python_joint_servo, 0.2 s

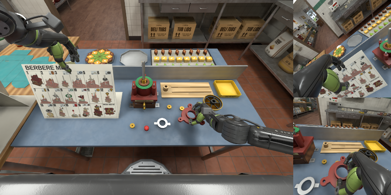R joints 44 78 -85 139 4 -54 123, 363 -217 93, 19 46 -87, 92 -39 -1, 30, tips 16 17 108, 16 77 109, 6 45 62, -10 42 56, -22 42 51. L joints 116 70 -95 123 79 -79 54, 442 274 342, 0 0 -100, -100 0 0, 42, tips 15 -18 125, 24 -75 126, 6 -75 125, -9 -40 66, -21 -39 60. Torso joints 459. Base. Head 0 54. Camera 94 0 618, 58 0 -81, 0 -100 0
right.servo_j([0.769, 1.360, -1.485, 2.429, 0.075, -0.936, 2.152])
right.gripper.move(0.030)
right.move_thumb(0.016, 0.017, 0.108)
right.move_index(0.016, 0.077, 0.109)
right.move_middle(0.006, 0.045, 0.062)
right.move_ring(-0.010, 0.042, 0.056)
right.move_little(-0.022, 0.042, 0.051)
left.servo_j([2.032, 1.223, -1.655, 2.143, 1.376, -1.387, 0.944])
left.gripper.move(0.042)
left.move_thumb(0.015, -0.018, 0.125)
left.move_index(0.024, -0.075, 0.126)
left.move_middle(0.006, -0.075, 0.125)
left.move_ring(-0.009, -0.040, 0.066)
left.move_little(-0.021, -0.039, 0.060)
torso.move(0.459)
base.move(0.000, 0.000, 0.000)
head.move(0.002, 0.949)

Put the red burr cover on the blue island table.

right.servo_j([0.628, 1.372, -1.527, 2.368, -0.157, -0.880, 2.289])
right.gripper.move(0.014)
right.move_thumb(0.016, 0.028, 0.106)
right.move_index(0.017, 0.067, 0.106)
right.move_ring(-0.011, 0.043, 0.056)
right.move_little(-0.021, 0.041, 0.051)
left.servo_j([2.031, 1.222, -1.655, 2.142, 1.376, -1.386, 0.944])
left.move_thumb(0.015, -0.018, 0.124)
left.move_middle(0.006, -0.076, 0.125)
left.move_ring(-0.010, -0.040, 0.066)
